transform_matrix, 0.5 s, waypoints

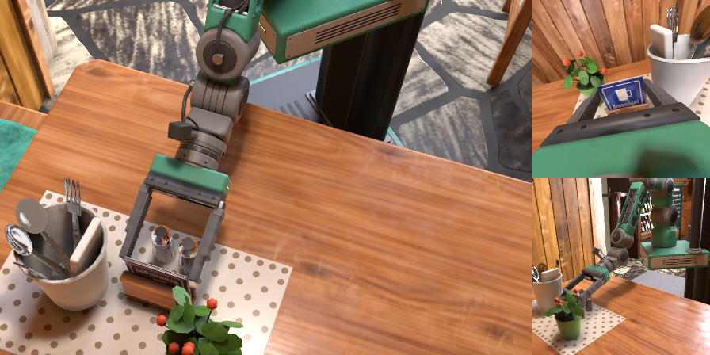R 511 457 90, 67 67 -33, 71 -71 0, 92. Camera 613 894 1018, -27 -46 -85, -89 45 4
matrix: 0.235 0.706 0.668 0.511 0.233 -0.708 0.666 0.457 0.944 -0.001 -0.331 0.090; gripper: 0.092

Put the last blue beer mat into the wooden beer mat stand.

matrix: 0.235 0.706 0.669 0.511 0.232 -0.709 0.666 0.457 0.944 -0.001 -0.330 0.087; gripper: 0.107
